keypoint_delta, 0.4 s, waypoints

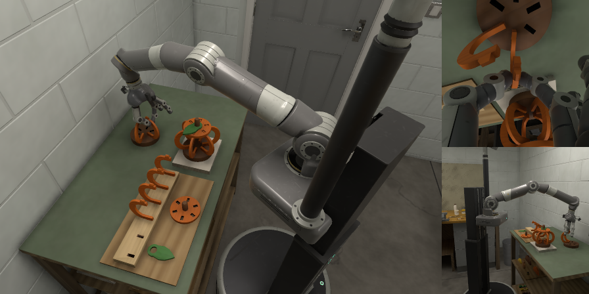R -278 837 954, 20 98 -6, 57 -7 82, 4, tips 0 -15 176, 30 95 177, 0 12 178, -30 94 176. Base. Camera 971, 3 72 69, 100 -4 0

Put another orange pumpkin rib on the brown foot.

R500501500494500492505499508t500495500i500500500m500506500r500500500 B500500500
